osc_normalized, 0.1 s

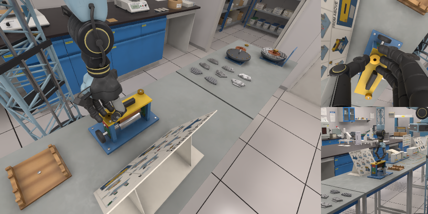R 482 -231 194, 1 0 -100, -97 24 -1, 23, tips 0 -23 177, 30 16 178, 0 23 179, -30 15 178. Camera 700 -562 626, -8 70 -71, 97 20 9

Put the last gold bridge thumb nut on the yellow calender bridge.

[0.000, -0.004, -0.015, 0.000, 0.000, 0.000, 0.90, 0.000, 0.000, 0.000, 0.000, 0.000, 0.000, 0.000, 0.000, 0.000, 0.000, 0.000, 0.000]
